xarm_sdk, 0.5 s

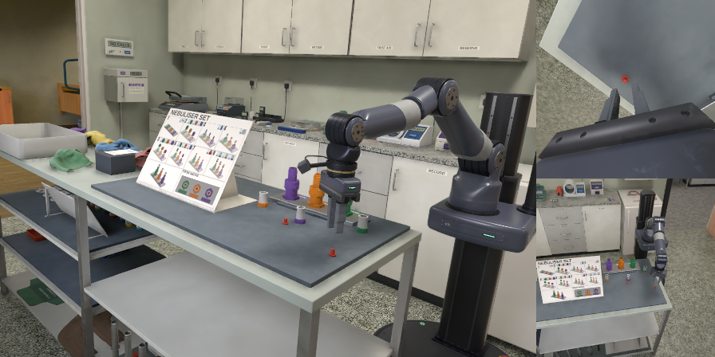R 691 -136 88, 0 0 -100, -51 -86 0, 24. Base. Camera 1486 324 421, -74 -63 -25, -66 75 6
arm.set_servo_cartesian([691.3, -136.0, 88.4, -179.9, -0.1, -30.6])
arm.set_gripper_position(188)
base.move(0.0, 0.0, 0.0)

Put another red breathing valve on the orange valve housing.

arm.set_servo_cartesian([691.2, -135.2, 59.9, -179.9, -0.1, -30.6])
base.move(0.0, -0.2, 0.0)
